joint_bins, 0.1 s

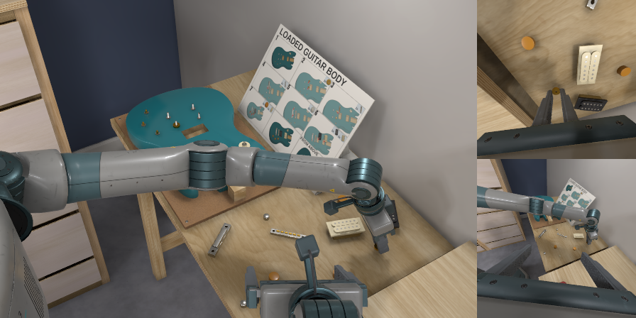R joints 75 37 -38 115 -79 86 -1, 552 -71 368, 14 73 -67, 98 -21 -3, 128. L joints 72 15 -60 52 -130 81 -149, 867 172 36, 32 0 -95, -1 100 0, 20. Torso joints 697. Base. Camera 355 -528 1101, 16 70 -70, 97 -24 -1

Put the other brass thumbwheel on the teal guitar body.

128 128 128 128 128 128 128 255 128 136 135 140 131 139 156 29 128 128 128 128
